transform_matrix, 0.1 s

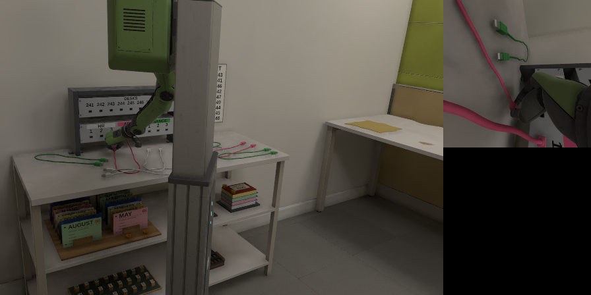R 357 -604 781, 25 -69 -68, 94 35 -1, 2, tips 15 34 124, 16 58 125, 7 44 66, -10 42 58. Base. Camera -255 1064 1352, 6 -95 -30, -99 -8 7
matrix: -0.241 0.938 0.249 0.357 0.639 0.347 -0.686 -0.604 -0.730 -0.006 -0.683 0.781; gripper: 0.002; thumb: 0.015 0.034 0.124; index: 0.016 0.058 0.125; middle: 0.007 0.044 0.066; ring: -0.010 0.042 0.058
base: 0.000 0.000 0.000

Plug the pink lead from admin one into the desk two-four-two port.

matrix: -0.270 0.922 0.277 0.359 0.642 0.387 -0.661 -0.597 -0.717 -0.001 -0.697 0.812; gripper: 0.000; thumb: 0.019 0.068 0.107; index: 0.023 0.025 0.107; middle: 0.007 0.044 0.063; ring: -0.010 0.042 0.056
